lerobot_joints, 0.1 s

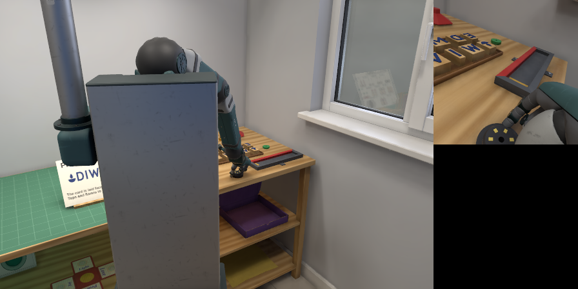R joints 25 106 45 -15 39, 677 -258 15, 36 25 -90, 56 -83 0, 32, tips 17 14 125, 15 78 125, 6 44 66. Torso joints 936. Base. Camera -756 -81 729, 93 -5 -37, -6 -100 -1
{"j1.pos": 25.5, "j2.pos": 106.1, "j3.pos": 45.4, "j4.pos": -15.5, "j5.pos": 39.0, "grip.pos": 33, "thumb_x.pos": 16.7, "thumb_y.pos": 14.0, "thumb_z.pos": 124.6, "index_x.pos": 15.3, "index_y.pos": 78.4, "index_z.pos": 125.3, "middle_x.pos": 6.1, "middle_y.pos": 43.6, "middle_z.pos": 66.4, "t1.pos": 935.7, "forward.pos": 0.0, "left.pos": 0.0, "turn_left.pos": 0.0}

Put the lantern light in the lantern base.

{"j1.pos": 25.0, "j2.pos": 100.3, "j3.pos": 54.4, "j4.pos": -18.7, "j5.pos": 39.0, "grip.pos": 18, "thumb_x.pos": 16.9, "thumb_y.pos": 34.0, "thumb_z.pos": 121.6, "index_x.pos": 17.0, "index_y.pos": 58.6, "index_z.pos": 121.4, "middle_x.pos": 6.1, "middle_y.pos": 43.6, "middle_z.pos": 63.4, "t1.pos": 935.8, "forward.pos": 0.1, "left.pos": 0.0, "turn_left.pos": 0.0}
